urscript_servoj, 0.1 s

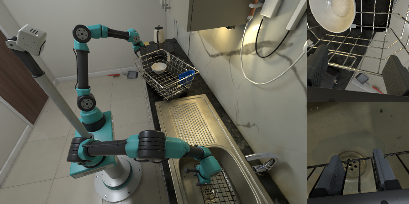R joints 18 52 84 -26 53 14, 630 -477 770, -20 4 -98, 21 98 -1, 45. L joints 14 11 97 -20 49 86, 551 526 1143, 33 2 -95, -94 -5 -33, 84. Camera 365 -696 1737, 13 70 -70, 96 -27 -8
servoj([0.3126, 0.9013, 1.4680, -0.4516, 0.9324, 0.2374]) # right
rq_move(133) # right
servoj([0.2446, 0.1893, 1.6942, -0.3472, 0.8621, 1.4930]) # left
rq_move(28) # left

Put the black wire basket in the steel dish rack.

servoj([0.2877, 0.8153, 1.4914, -0.4287, 0.9941, 0.2255]) # right
rq_move(159) # right
servoj([0.2629, 0.1962, 1.6744, -0.3404, 0.8681, 1.4793]) # left
rq_move(0) # left
